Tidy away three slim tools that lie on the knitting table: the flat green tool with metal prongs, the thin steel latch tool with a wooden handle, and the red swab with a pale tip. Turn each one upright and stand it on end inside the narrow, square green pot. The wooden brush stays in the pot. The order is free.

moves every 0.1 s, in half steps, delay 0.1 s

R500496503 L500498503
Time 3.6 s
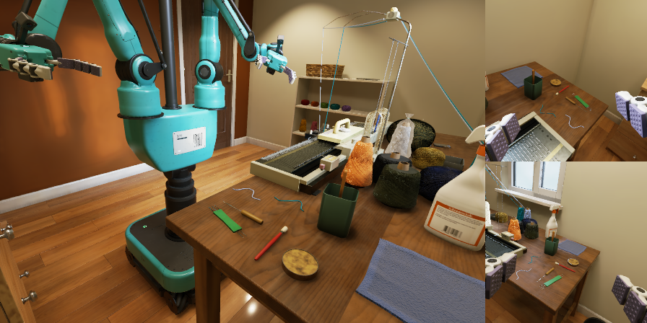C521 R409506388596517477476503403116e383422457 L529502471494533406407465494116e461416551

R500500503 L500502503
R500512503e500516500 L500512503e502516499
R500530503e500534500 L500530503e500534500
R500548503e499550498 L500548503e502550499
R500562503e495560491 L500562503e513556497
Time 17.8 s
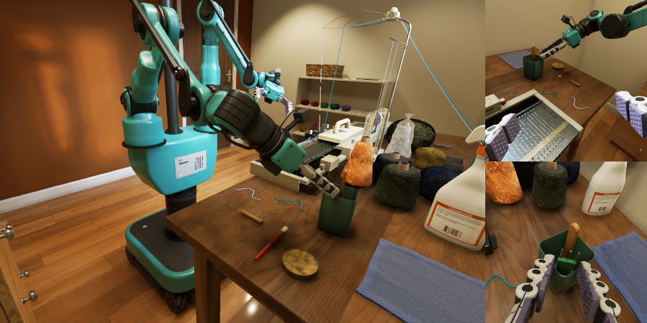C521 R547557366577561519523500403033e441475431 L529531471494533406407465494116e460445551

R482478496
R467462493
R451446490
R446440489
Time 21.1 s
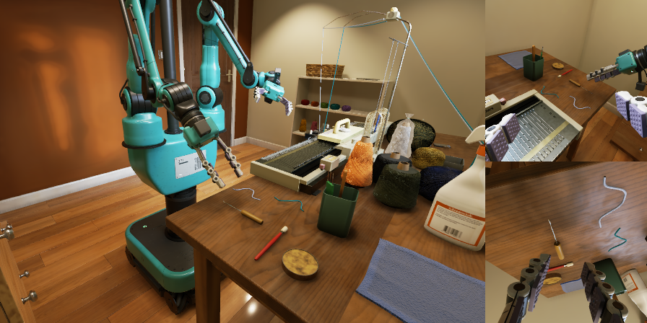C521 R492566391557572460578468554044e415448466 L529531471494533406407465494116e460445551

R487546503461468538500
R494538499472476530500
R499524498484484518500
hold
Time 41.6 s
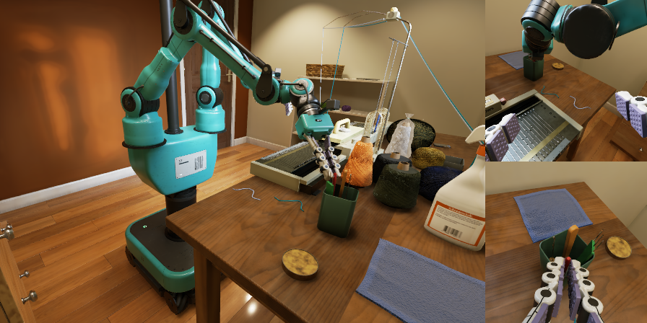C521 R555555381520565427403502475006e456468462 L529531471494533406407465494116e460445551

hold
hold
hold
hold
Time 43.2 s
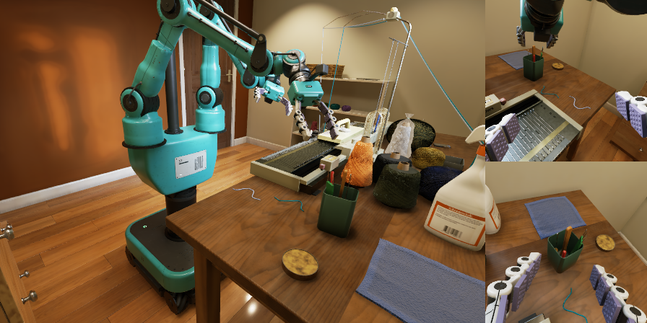C521 R551534399520565427403502475070e443457472 L529531471494532406407465494116e460445551

hold
hold
hold
R498496501
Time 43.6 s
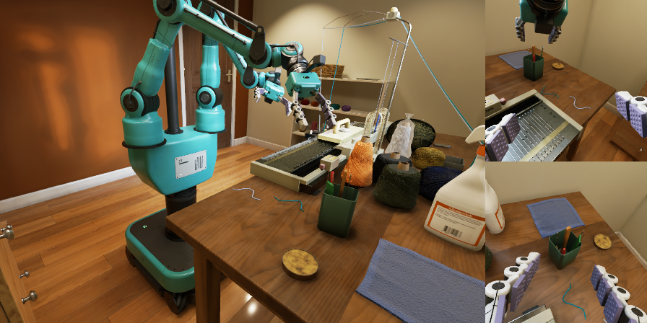C521 R550530403520565427403502475069e440454474 L529531471494532406407465494116e460445551

hold
hold
hold
hold
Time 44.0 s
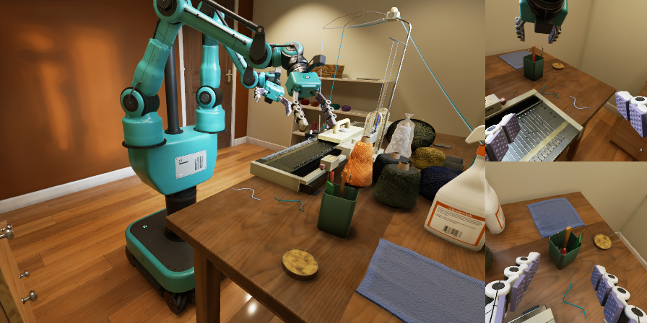C521 R550530403520565426403502475069e440454474 L529531471494533406407465494116e460445551

hold
hold
hold
hold
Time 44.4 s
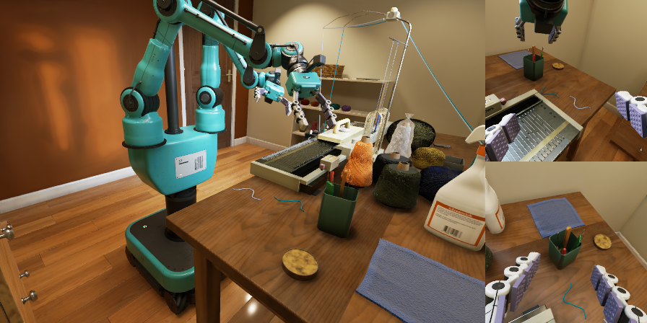C521 R550530403520565426403502475069e440454474 L529531471494533406407465494116e460445551

done
